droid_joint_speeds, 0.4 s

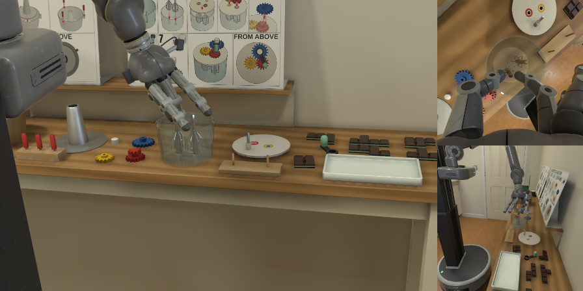R joints -23 56 -37 113 -125 -16 -82, 569 -164 113, 13 -33 -94, -79 -61 10, 17, tips 0 -21 175, 30 124 157, 0 19 178, -30 124 157. Torso joints 995. Camera -629 -432 523, 92 13 -38, 12 -99 -5

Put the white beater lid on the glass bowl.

[-0.05, -0.09, -0.13, 0.03, -0.04, -0.12, 0.04, 0.84, 0.000, -0.010, 0.000, 0.000, 0.000, 0.000, 0.000, 0.009, -0.001, 0.000, 0.000, 0.000, 0.000]
